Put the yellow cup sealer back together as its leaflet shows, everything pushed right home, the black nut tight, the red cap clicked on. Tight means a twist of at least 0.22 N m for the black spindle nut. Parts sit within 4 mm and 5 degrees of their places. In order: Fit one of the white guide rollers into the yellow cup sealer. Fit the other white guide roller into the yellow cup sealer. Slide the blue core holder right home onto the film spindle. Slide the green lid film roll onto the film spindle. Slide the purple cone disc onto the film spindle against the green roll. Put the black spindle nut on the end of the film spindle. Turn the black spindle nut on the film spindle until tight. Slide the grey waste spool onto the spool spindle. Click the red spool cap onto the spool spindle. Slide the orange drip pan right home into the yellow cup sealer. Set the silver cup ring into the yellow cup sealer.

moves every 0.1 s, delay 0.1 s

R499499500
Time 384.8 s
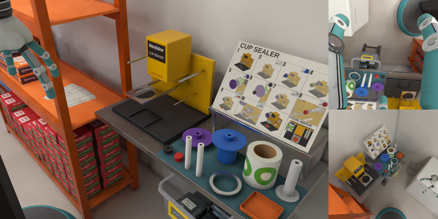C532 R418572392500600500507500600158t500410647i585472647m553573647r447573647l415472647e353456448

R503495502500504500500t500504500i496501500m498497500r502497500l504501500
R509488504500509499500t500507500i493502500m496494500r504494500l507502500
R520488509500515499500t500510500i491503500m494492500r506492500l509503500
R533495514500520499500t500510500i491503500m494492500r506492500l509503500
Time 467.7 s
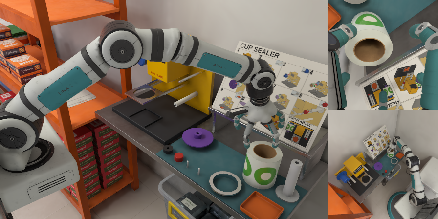C532 R583651454521595521568470567134t500425647i571477647m544560647r456561647l429477647e473562423

R510521493
R503511497
hold
hold
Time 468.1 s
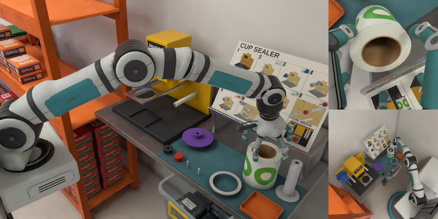C532 R589661450521596520568471567134t500425647i571477647m544560647r456561647l429477647e479572422

hold
hold
R499499501
R498499502
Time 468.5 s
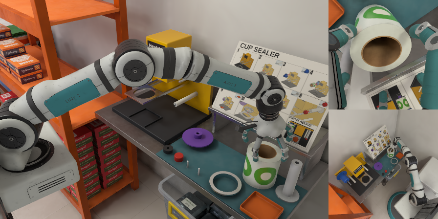C532 R589661450521596520568471567134t500425647i571477647m544560647r456561647l429477647e479572422

hold
hold
hold
R497510499
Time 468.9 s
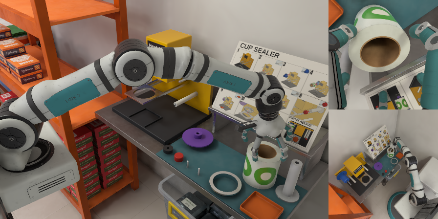C532 R588661451521596520568471567134t500425647i571477647m544560647r456561647l429477647e479572422

R496520499
R497522499
R498518499
R498517499
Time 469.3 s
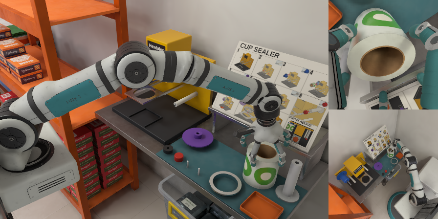C532 R588668451521596520568471567134t500425647i571477647m544560647r456561647l429477647e479574422

R499514500
R499508500
hold
hold
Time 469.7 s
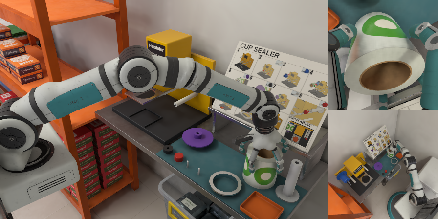C532 R588674451521596520568471567134t500425647i571477647m544560647r456561647l429477647e481576422

Rt500502500i498500500m499499500
R499499500t500506500i495502500m497496500r502497500l504501500
Rt500509500i492503500m495493500r504494500l507503500
Rt500511500i490503500m494492500r506492500l510503500
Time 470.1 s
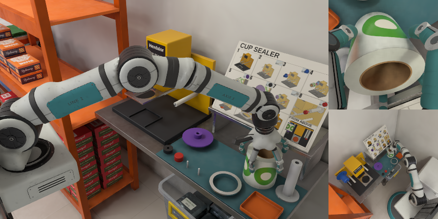C532 R588674451521596520568471567131t500427647i569478647m543559647r456560647l430477647e481576422

Ri495501500m498497500r506491500l510504500
Rt500496500i499500500r501500500l499500500
Rt500508501i483505500m489485500r510487500l513504500
Rt500521499i466511495m479471496r520473496l530510496
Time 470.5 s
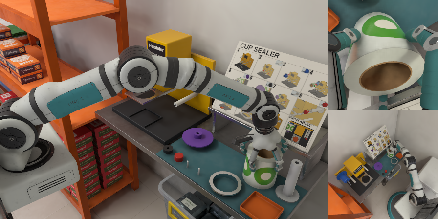C532 R588674451521596520568471567122t500432646i564479646m541556646r460555647l437480647e481576422

Rt500531497i456515491m472462492r527464492l541513492
hold
R499498499
R499492499
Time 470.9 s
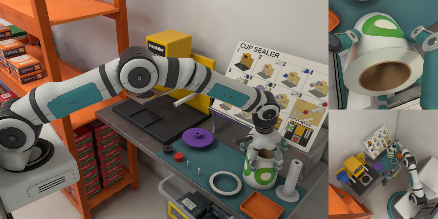C532 R588674451521596520568471567118t500433647i562480647m539554647r460553647l439480647e481577423

R499484499m474464492r528466492
R499478500m475464491r528467492l540514491
R498478500
R498483500
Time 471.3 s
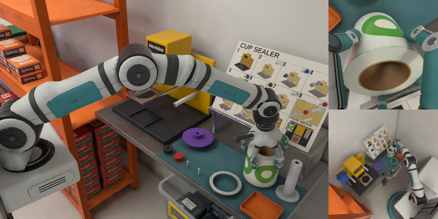C532 R588670451521596520568471567117t500433647i562479647m539553647r460552647l439479647e480574422

hold
hold
hold
hold
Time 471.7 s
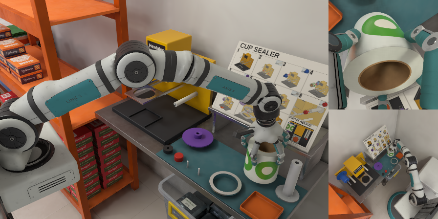C532 R588667451521596520568471567117t500433647i562479647m539553647r460552647l439479647e479573422

R492486498497498500500
R484476498493495499500i458515490r529468492l540513491
R474468504490490499500
R464467512487486499500
